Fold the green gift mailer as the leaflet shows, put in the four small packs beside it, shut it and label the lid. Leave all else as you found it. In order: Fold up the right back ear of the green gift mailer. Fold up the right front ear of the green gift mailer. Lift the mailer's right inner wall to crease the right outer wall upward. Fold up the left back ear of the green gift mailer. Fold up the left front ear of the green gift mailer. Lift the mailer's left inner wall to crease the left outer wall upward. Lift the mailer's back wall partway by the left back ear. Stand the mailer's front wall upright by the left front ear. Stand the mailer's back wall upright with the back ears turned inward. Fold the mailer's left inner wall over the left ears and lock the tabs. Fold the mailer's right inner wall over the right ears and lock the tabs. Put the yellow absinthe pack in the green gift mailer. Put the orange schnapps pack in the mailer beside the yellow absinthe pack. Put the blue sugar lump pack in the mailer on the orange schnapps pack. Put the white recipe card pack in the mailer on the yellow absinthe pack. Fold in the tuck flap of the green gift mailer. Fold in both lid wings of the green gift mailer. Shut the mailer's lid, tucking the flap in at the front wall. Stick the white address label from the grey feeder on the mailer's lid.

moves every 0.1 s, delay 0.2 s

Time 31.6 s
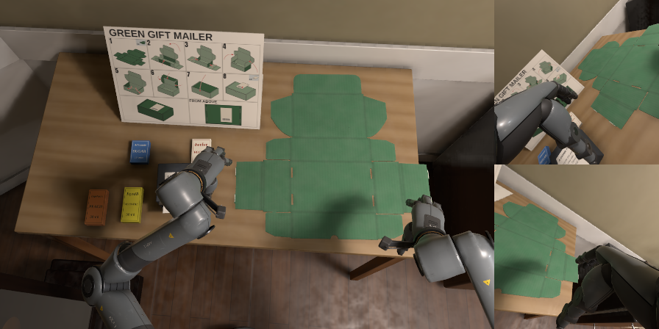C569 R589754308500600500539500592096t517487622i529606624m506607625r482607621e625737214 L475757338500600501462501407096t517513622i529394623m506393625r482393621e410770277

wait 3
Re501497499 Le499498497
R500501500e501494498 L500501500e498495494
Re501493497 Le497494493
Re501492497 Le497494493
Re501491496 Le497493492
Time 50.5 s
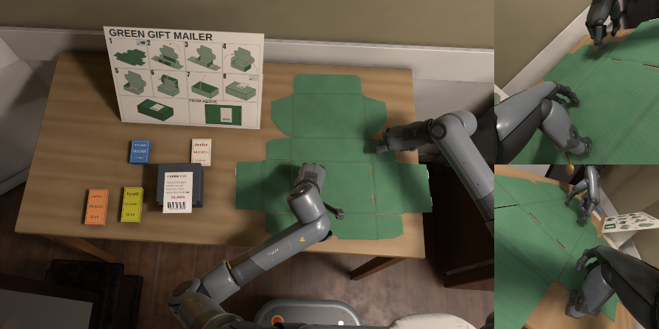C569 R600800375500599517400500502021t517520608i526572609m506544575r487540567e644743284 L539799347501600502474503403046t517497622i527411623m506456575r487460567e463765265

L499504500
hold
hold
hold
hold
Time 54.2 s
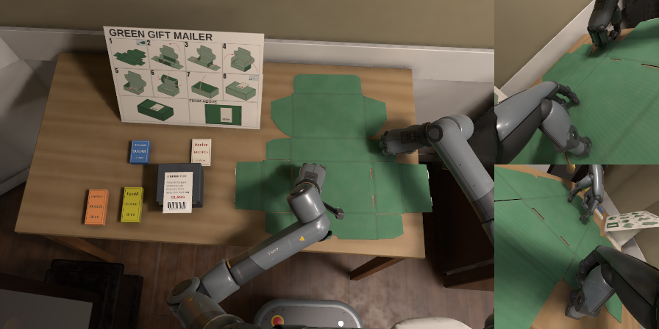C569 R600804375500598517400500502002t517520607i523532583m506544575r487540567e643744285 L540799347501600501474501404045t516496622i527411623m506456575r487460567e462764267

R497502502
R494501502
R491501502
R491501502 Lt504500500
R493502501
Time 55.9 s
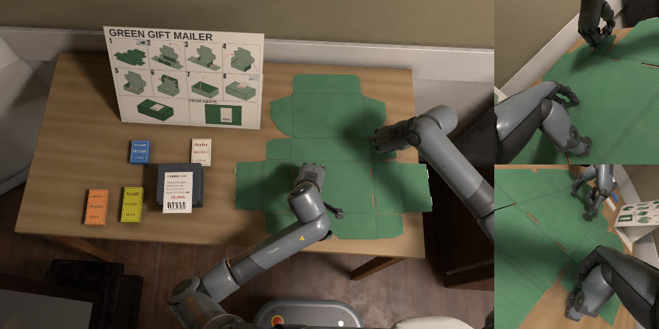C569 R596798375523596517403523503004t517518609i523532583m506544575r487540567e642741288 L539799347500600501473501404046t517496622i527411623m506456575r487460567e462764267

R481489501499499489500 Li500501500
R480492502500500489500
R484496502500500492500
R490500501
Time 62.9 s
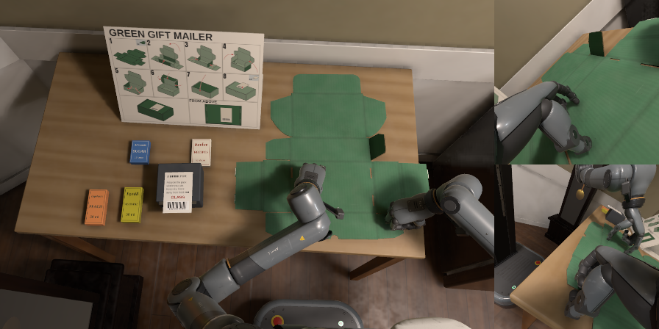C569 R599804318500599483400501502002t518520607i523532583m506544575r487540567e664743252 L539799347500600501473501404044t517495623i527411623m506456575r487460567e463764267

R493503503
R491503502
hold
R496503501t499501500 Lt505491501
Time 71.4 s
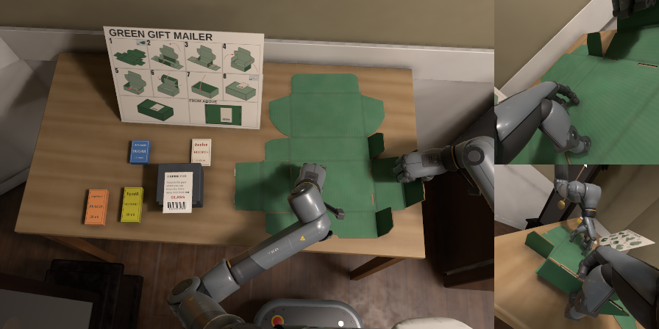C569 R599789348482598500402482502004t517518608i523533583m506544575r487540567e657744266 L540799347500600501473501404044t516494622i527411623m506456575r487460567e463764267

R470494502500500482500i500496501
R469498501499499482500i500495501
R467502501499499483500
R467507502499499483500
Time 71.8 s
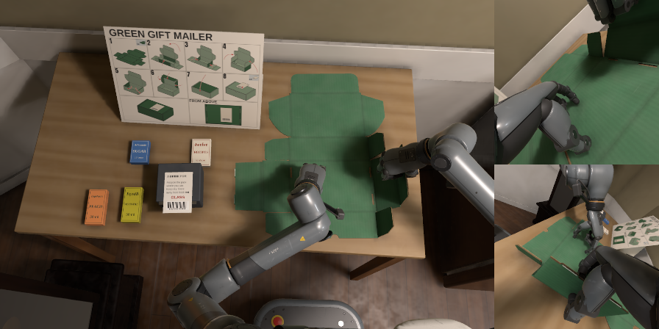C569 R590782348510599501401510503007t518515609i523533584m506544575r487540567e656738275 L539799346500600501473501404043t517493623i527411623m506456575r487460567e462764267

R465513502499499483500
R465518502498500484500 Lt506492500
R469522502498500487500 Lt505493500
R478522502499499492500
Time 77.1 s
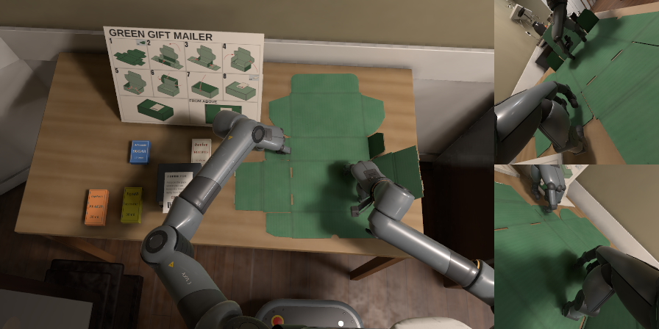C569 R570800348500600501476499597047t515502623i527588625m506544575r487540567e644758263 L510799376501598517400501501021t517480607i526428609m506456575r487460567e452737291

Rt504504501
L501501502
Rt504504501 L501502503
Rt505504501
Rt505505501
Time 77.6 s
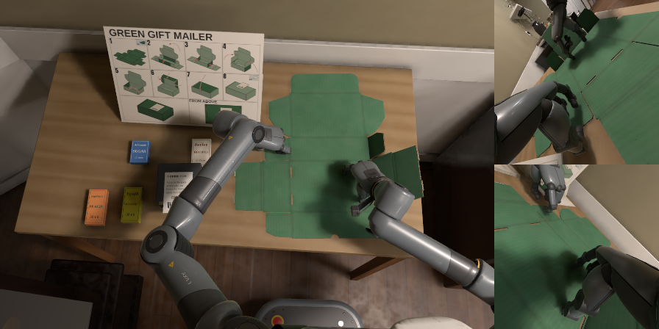C569 R571800348500600501475499597047t515502623i527588625m506544575r487540567e644758264 L510799376501598517400500500021t517480607i526428609m506456575r487460567e452737291

hold
Rt505505501
Li499507502
Rt505505501i500500499 Li499512494
Rt506506501 Li499513494
Li499512493
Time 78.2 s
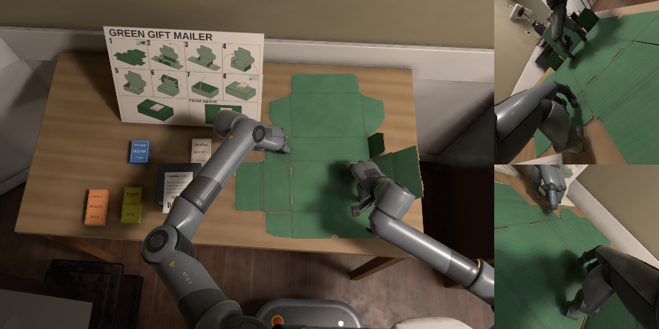C569 R571800348500600501475499597047t516503623i527589625m506544575r487540567e644758264 L510799377501598517400500500020t517480607i526429609m506456575r487460567e453737292

Li499511492
Ri500500501 Li499510492
Rt505506502 Li499509492
Rt505507502 Li499508494
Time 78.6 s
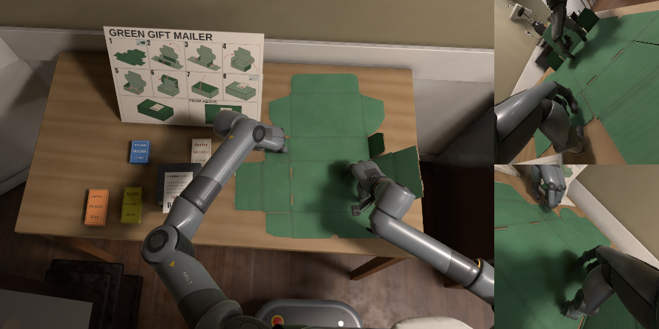C569 R571800348500600500475499597047t517503623i527589624m506544575r487540567e644758264 L510799377500598517400500500012t517480607i525446601m506456575r487460567e453737292

Li499508495
Rt505507501 Li499508495
Li499507495
Rt503504501i500498500 Li500507494
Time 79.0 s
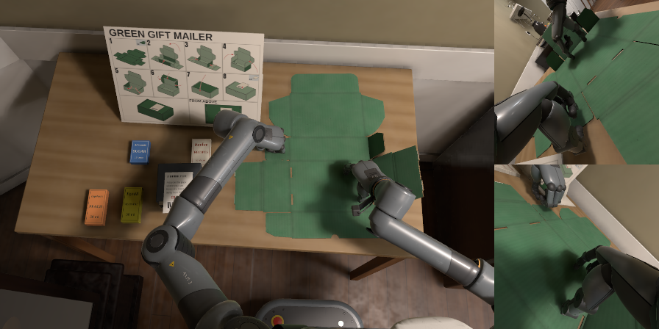C569 R571800348500600501475499597047t517503624i527589625m506544575r487540567e644758264 L510799377500598517400500500007t517480607i524457592m506456575r487460567e453737292

Rt501513500i499486499m500500498r500500498 Li500506494
Rt501524499i498475498m500500497r500500497 L500503502
Rt502529497i498474496 L500507503
Rt502522499i499489499m500500497r500500497 L500511503
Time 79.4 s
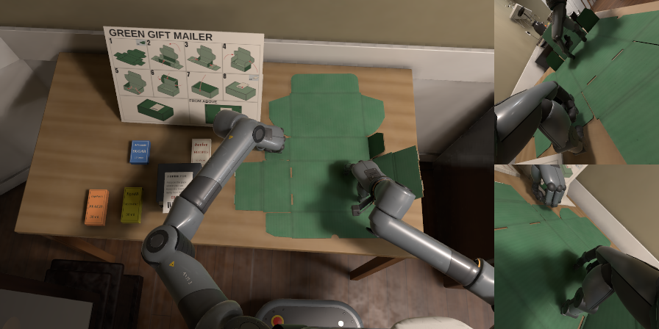C569 R571800348500600500475499597045t516503624i527586625m506544574r487540567e644758264 L510799377500598517400500500002t517480607i523466585m506456575r487460567e453737292

Rt503503500i502517502m500500503r500500502 L500513504
Rt503496500i502526503 L500511504
Rt504496500i502520501
Rt504497500i502518500m500500501
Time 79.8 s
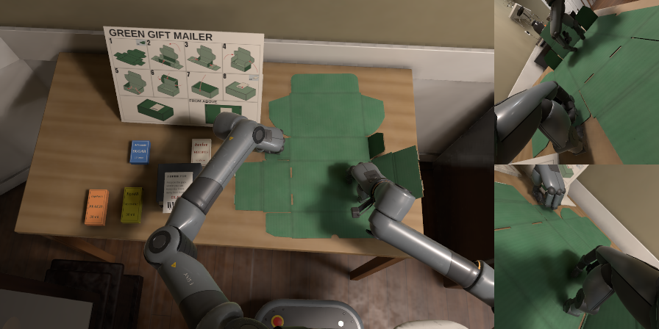C569 R571800347500600500476500597032t514507624i526569624m506544572r487540564e644758264 L510802377501598518400500500001t517480607i523468583m506456575r487460567e454738292

Ri501513499
Ri501504499
R500501502500500500500t504501501i500499500 L500502502
Ri500496501
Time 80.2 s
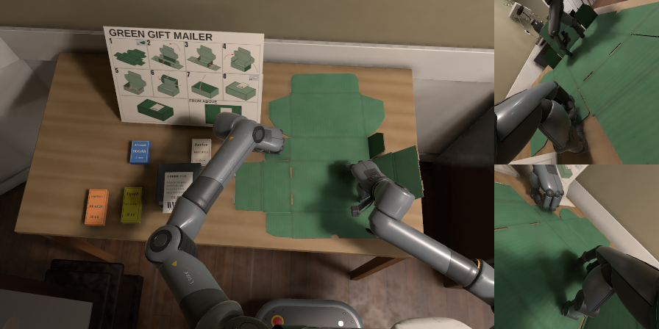C569 R571800348500600501476499597048t515502623i528591625m506544575r487540566e644758264 L510803377500598517400500500001t518479606i523468583m506456575r487460567e454738292

Rt502501501
Rt499501500i500498500
Rt498501500
R501502500
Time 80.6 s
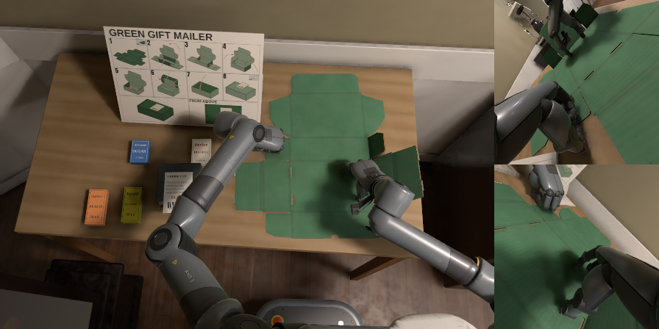C569 R571800349499600500476500597047t519503624i527589625m506544575r487540566e644758264 L510803378500599517400500500001t518479606i523468583m506456575r487460567e454738292

Rt498501500 L500503500
Rt497501499 L500504499
hold
hold
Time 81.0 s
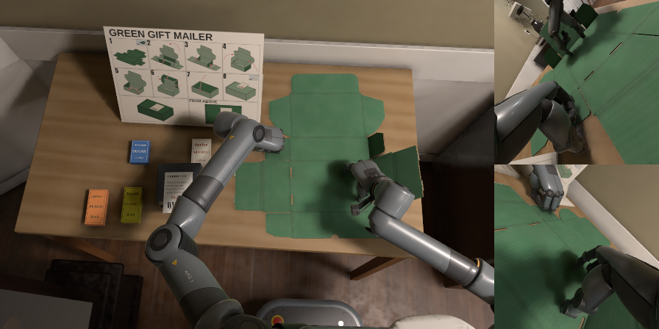C569 R571799348499600501476499597046t518504624i527588625m506544575r487540566e644758264 L510803378500598517400500500001t517479606i523468583m506456575r487460567e454738292

hold
L502503500
L506503500
Rt498501501 L509503500
L510503499
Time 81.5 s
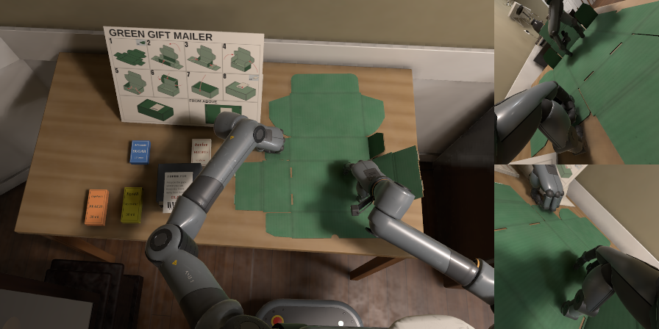C569 R571800348499600501476499597046t517504623i527588625m506544575r487540566e644758264 L510803378500598517400500500001t517480606i523468583m506456575r487460567e454738292

L507503499
hold
Rt501502500 L503503500
hold
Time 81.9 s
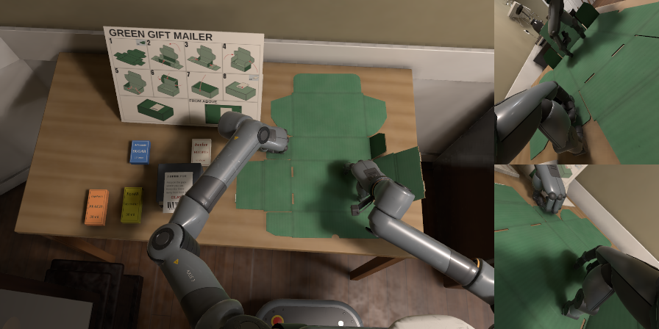C569 R571800348500600501476499597046t515503624i527588625m506544575r487540566e644758264 L513803377500598517400500500002t517480607i523468583m506456575r487460567e455739292

hold
Rt502502500 L503503500
L504503500
hold
L504503499
Rt503503501
hold
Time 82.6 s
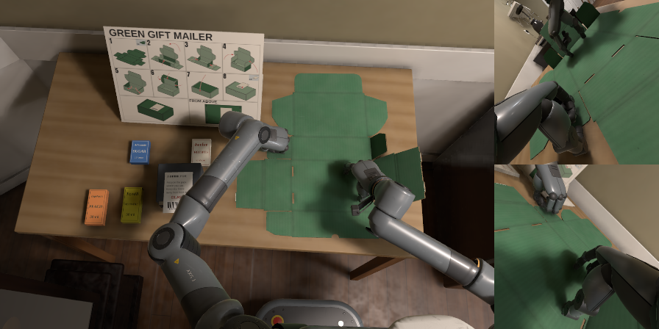C569 R571800348500600501476499597046t515503623i527588625m506544575r487540566e644758264 L513803378500598517400500500002t517480607i523468583m506456575r487460567e455739293

hold
L504503500
Rt503503500 L505503500
hold
Rt503503500
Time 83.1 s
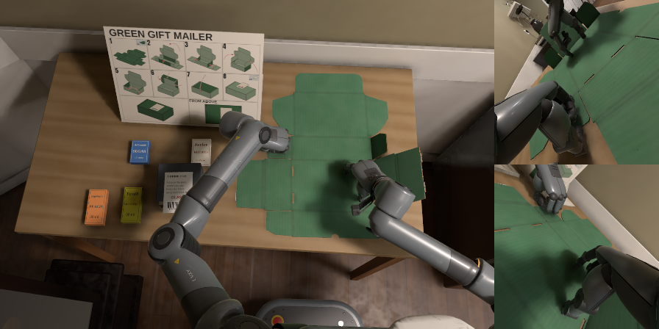C569 R571800348500600501476499597046t516503624i527588625m506544575r487540566e644758264 L514803378500598517400500500002t517481607i523468583m506456575r487460567e456739293

L503503499
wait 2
Rt503504500 L504503499
L505503499
hold
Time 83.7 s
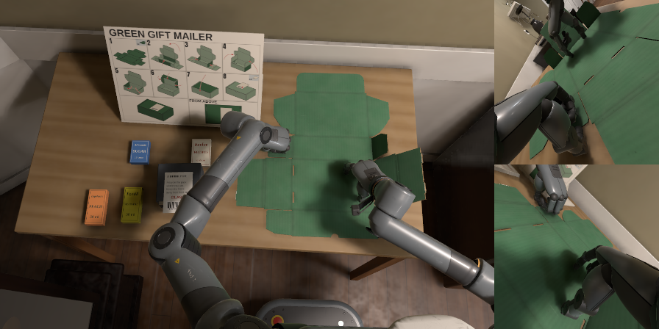C569 R571800348500600501476499597046t517503623i527588625m506544575r487540566e644758264 L514803378500598517400500500002t517481607i523468583m506456575r487460567e456739293

hold
hold
L504502500500500501500
L505500500500500502500
Rt501504501 L506497500500500505500
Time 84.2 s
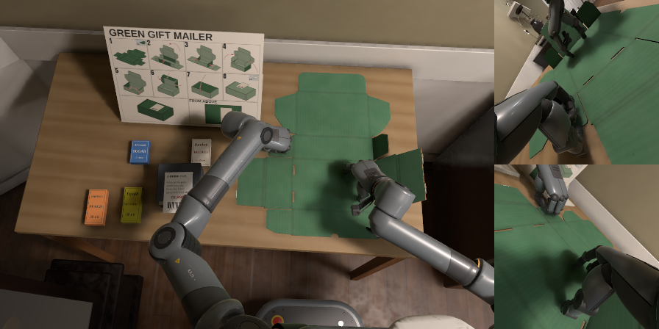C569 R571800348500600501476499597045t518504623i527588625m506544575r487540566e644758264 L515803377500598517400500500002t517481607i523468583m506456575r487460567e456739293

L505495500500500507500
L505491500500500510500
R500502500 L505490499500500513500
L508487500500500513500
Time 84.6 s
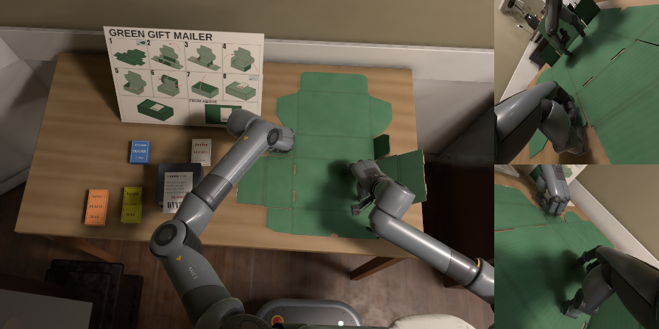C569 R571800349500600501476499597045t517504624i527588625m506544575r487540566e644758264 L516802378493598517400493500003t517481608i523468583m506456575r487460567e456738294

Rt501504500 L509486500500500512500
L510485501500500512500
L512486501500500512500
L516488500500500511500
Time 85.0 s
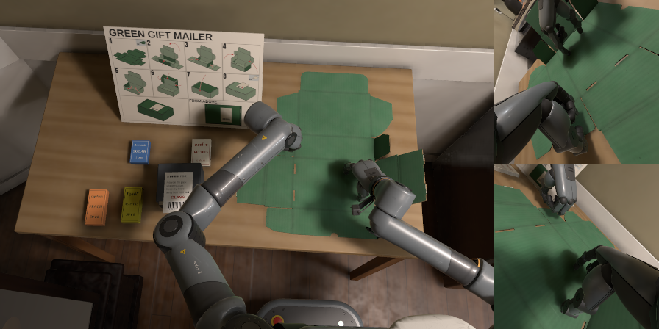C569 R571799348500600501476499597045t517505624i527588625m506544575r487540566e644758264 L518797377476595517403475500001t517480607i523468583m506456575r487460567e459734298

Rt501504500 L517491500500500510500
L513494501500500508500
L506497501
L493497500500500495500
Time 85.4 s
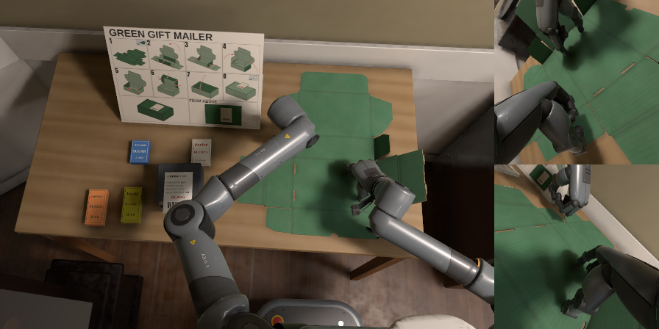C569 R571800348500600501476499597045t517505624i527588625m506544575r487540566e644758264 L524791377460590517409460500001t517480607i523468583m506456575r487460567e465731304

L479495501500499487500
L472495501500498482500
Rt500504500 L474497501500498481500
L478502501500500482500
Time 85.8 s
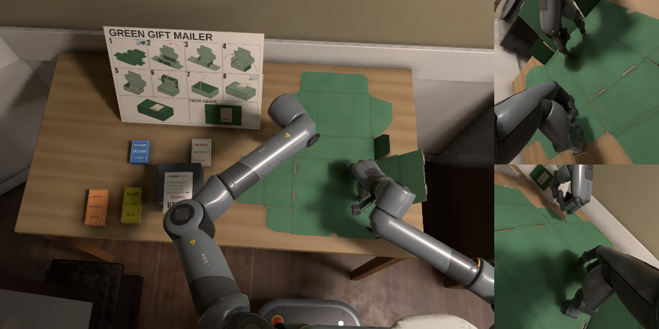C569 R571800348499600501476499597045t518505623i527588625m506544575r487540566e644758264 L522789377465592517407464499001t517480607i523468583m506456575r487460567e462730302

L482506501500501483500
L485510500500502482500
Rt501505500 L488512500500503482500e494509489
L492514500499503483500
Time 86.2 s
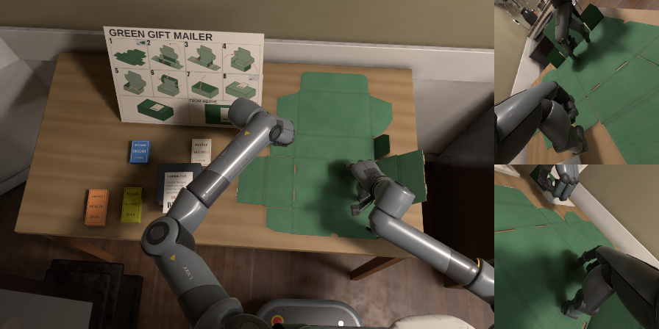C569 R571800348500600501476499597045t517505623i527588625m506544575r487540566e644758264 L513790377490598517400490499001t517480607i523468583m506456575r487460567e452733294

L496515500500503482500
L500517499500503482500
L501517500500502484500
L502511500499502490500
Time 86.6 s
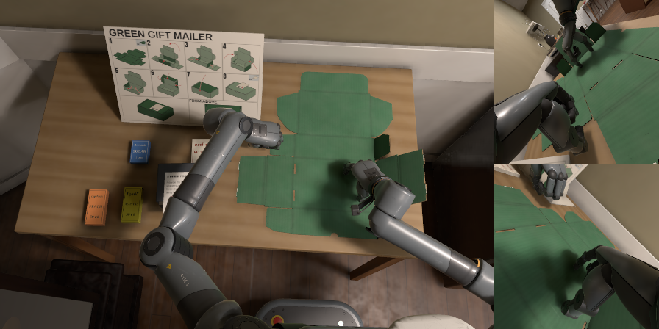C569 R571800348500600501476499597045t517505623i527588625m506544575r487540566e644758264 L510795377517597517402517504001t517480607i523468583m506456575r487460567e452738290

hold
hold
hold
Rt501505501
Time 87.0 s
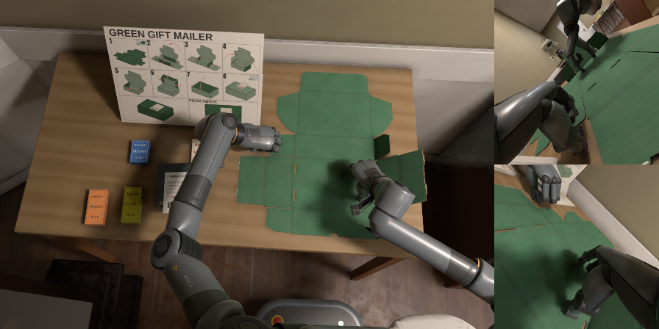C569 R571800348500600501476499597045t517505623i527588625m506544575r487540566e644758264 L511800377533593516406532506001t517480607i523468583m506456575r487460567e456742290

hold
hold
L499500500
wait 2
Rt501505500
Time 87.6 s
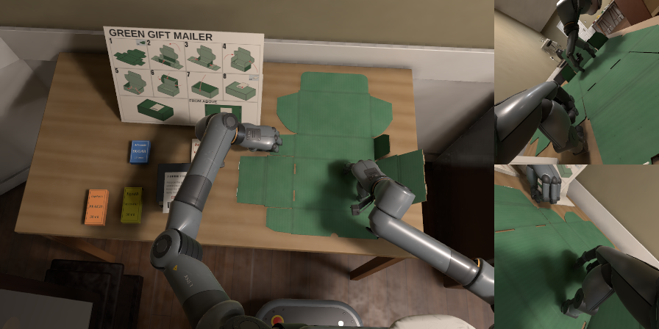C569 R571800348500600501476499597044t517505624i527588625m506544575r487540566e644758264 L511800377532593516405532506001t517480607i523468583m506456575r487460567e456742290

hold
L501501502501500503500
L504500505501500510500
L506500508501500515500
L507500508500500517500
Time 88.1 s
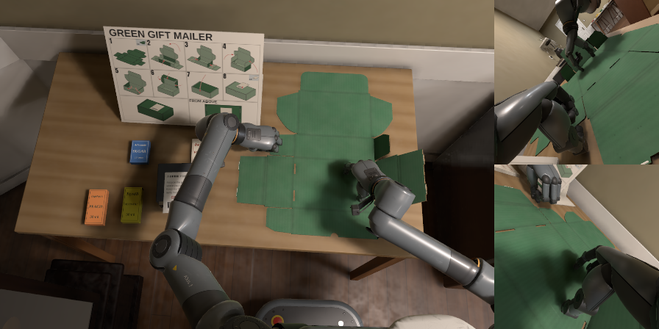C569 R571800348500600501476499597044t517505623i527588625m506544575r487540566e644758264 L511800377529594516404528506001t517480607i523468583m506456575r487460567e456742290

L506501507500500516500
L505503506501500513500
Rt501504500 L504507504501501508500
L502511502500501504500
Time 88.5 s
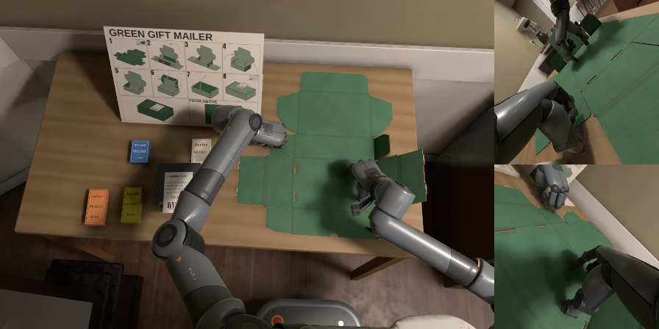C569 R571800348500600501476499597044t517505623i527588625m506544575r487540566e644758264 L513800380507598517400506506001t517480607i523468583m506456575r487460567e457738295

L500510501
L499506500
Lt500500501
hold
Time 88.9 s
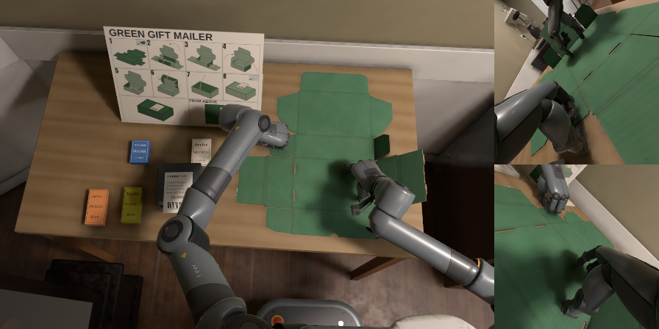C569 R571800348500600501476499597044t517505623i527588625m506544575r487540566e644758264 L513803381501599517400500507001t517480607i523468583m506456575r487460567e460738296

hold
L503503500
L506503500
L510502499e501499501
Rt501504500 L511503499
L507503500
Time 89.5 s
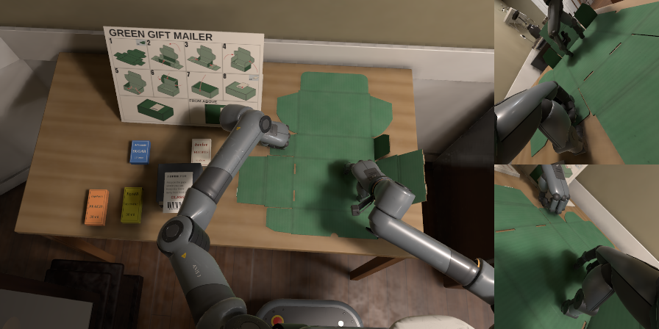C569 R571800348500600501476499597044t517505623i527588625m506544575r487540566e644758264 L514803381501598517400500507001t517480607i523468583m506456575r487460567e460738297

hold
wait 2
L502503499
Rt501503501
hold
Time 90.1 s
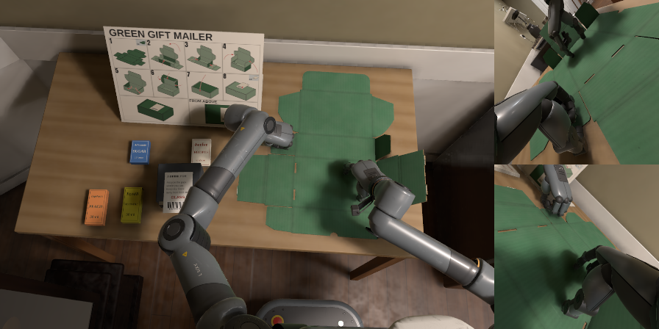C569 R571800348500600501476499597044t517506623i527588625m506544575r487540566e644758264 L517803381501598517400500507002t517480607i523468583m506456575r487460567e461738297

hold
L503503499
L504503499
Rt502502500
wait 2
Rt502502500 L504502499500500500500
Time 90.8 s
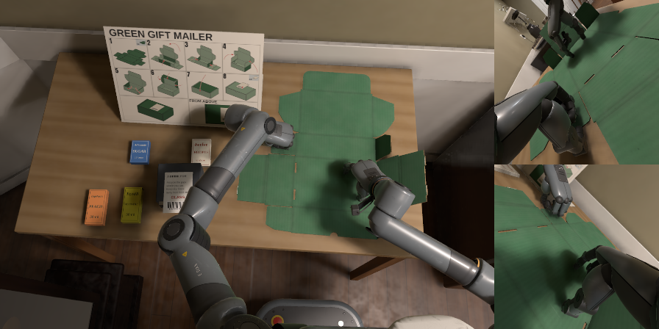C569 R571799348500600501476499597044t517506624i527588625m506544575r487540566e644758264 L517803381501598517400499507002t517481608i523468583m506456575r487460567e461738297

L505500499500500502500
Rt502502500 L505498499500500505500
L504495500500500507500
L504492500501500510500
L505490499501500512500
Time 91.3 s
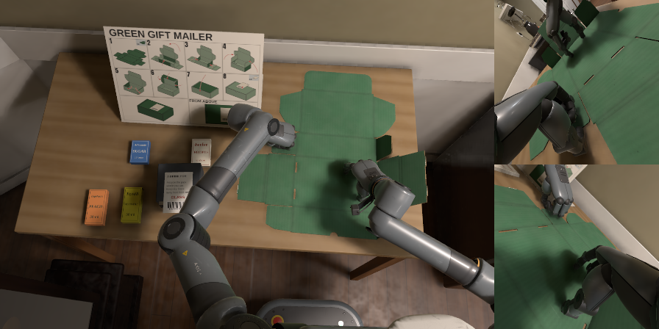C569 R571800349500600501476499597045t517505623i527588625m506544575r487540566e644758264 L518803381497598517400495507003t517481608i523468583m506456575r487460567e461737298

L507487499501500512500
L508486499501500512500
R499502500 L510485500501500512500
L513486500501500512500
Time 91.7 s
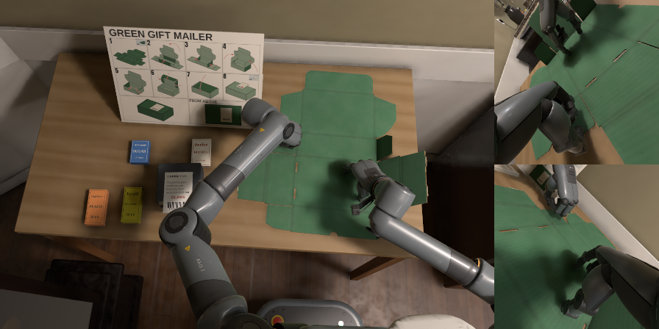C569 R571800349500600501476499597044t517505623i527588625m506544575r487540566e644758264 L519798381481596519402479506002t517480608i523468583m506456575r487460567e462734300

L516488499501500511500
L516490499500500510500
L512494500500500508500
L506497500
